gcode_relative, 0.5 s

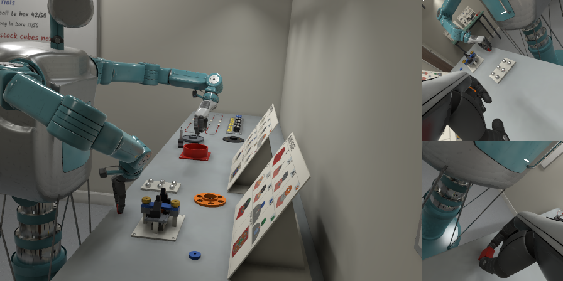R 303 -85 22, 0 0 -100, -51 86 0, 5, tips 15 32 124, 15 62 125, 6 44 73. L 469 397 146, 0 0 -100, 18 98 0, 20, tips 17 -22 106, 17 -72 107, 6 -43 74. Base. Camera 669 -1210 533, -9 97 -24, 99 11 7

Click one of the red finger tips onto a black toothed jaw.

T1 G91 G1 X8.8 Y-1.6 Z79.9 A0.1 B-0.1 C7.6 S0.0
T1 M100 (thumb) 0.5 4.5 -2.1
T1 M100 (index) 0.8 -5.2 -2.0
T1 M100 (middle) 0.1 0.3 -4.3
